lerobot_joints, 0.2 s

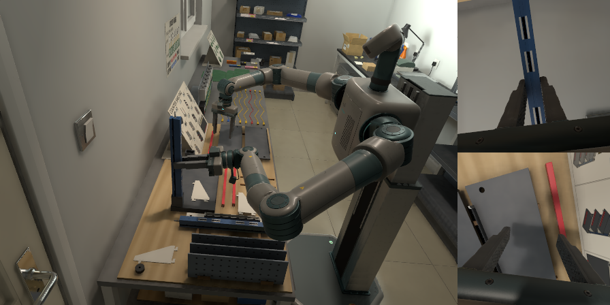R joints 76 58 -83 100 -98 87 -24, 596 -386 90, 1 0 -100, 91 -41 0, 84. L joints 73 36 -94 118 -9 -81 94, 748 128 233, 98 -2 -17, 2 100 0, 24. Torso joints 653. Base. Camera 587 1045 861, -2 -85 -53, -100 -2 7
{"right_j1.pos": 76.3, "right_j2.pos": 58.0, "right_j3.pos": -82.6, "right_j4.pos": 100.2, "right_j5.pos": -98.3, "right_j6.pos": 86.8, "right_j7.pos": -23.6, "right_grip.pos": 66, "left_j1.pos": 73.4, "left_j2.pos": 35.7, "left_j3.pos": -93.6, "left_j4.pos": 117.9, "left_j5.pos": -9.0, "left_j6.pos": -81.3, "left_j7.pos": 94.0, "left_grip.pos": 19, "t1.pos": 653.2, "forward.pos": 0.0, "left.pos": 0.0, "turn_left.pos": 0.0}

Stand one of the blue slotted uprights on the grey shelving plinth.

{"right_j1.pos": 76.3, "right_j2.pos": 58.0, "right_j3.pos": -82.5, "right_j4.pos": 100.2, "right_j5.pos": -98.2, "right_j6.pos": 86.9, "right_j7.pos": -23.6, "right_grip.pos": 66, "left_j1.pos": 72.4, "left_j2.pos": 35.6, "left_j3.pos": -94.2, "left_j4.pos": 117.1, "left_j5.pos": -10.6, "left_j6.pos": -80.9, "left_j7.pos": 94.8, "left_grip.pos": 0, "t1.pos": 653.1, "forward.pos": 0.1, "left.pos": 0.0, "turn_left.pos": 0.0}
